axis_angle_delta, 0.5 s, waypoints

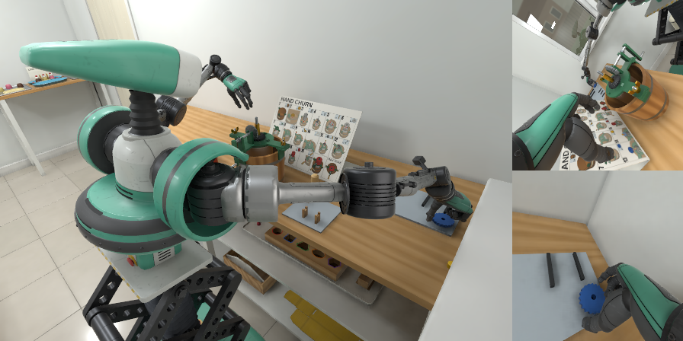R 678 -520 35, 12 12 -99, 71 -71 0, 49, tips 15 3 124, 15 90 125, 6 43 74, -10 40 66, -21 39 60. L 628 284 277, 23 -29 -93, 27 94 -22, 76, tips 16 -1 124, 24 -93 126, 6 -92 125, -10 -40 66, -21 -39 60. Base. Camera -188 -598 669, 59 62 -52, 68 -73 -9

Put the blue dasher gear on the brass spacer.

right position: 0.0 0.0 -0.7; rotation: 0.61 0.05 0.79 0.4; gripper: 4.1; thumb: 0.0 0.5 0.0; index: 0.0 -0.7 0.0; middle: 0.0 0.0 -0.1; ring: 0.0 0.0 -0.1; little: 0.1 0.0 -0.1
left position: 0.0 0.0 0.1; rotation: -0.74 -0.66 0.14 0.1; gripper: 7.6; thumb: 0.0 0.0 0.0; middle: 0.0 0.0 0.0; ring: 0.0 0.0 0.0; little: 0.0 0.0 0.0
base: 0.0 0.0 0.0
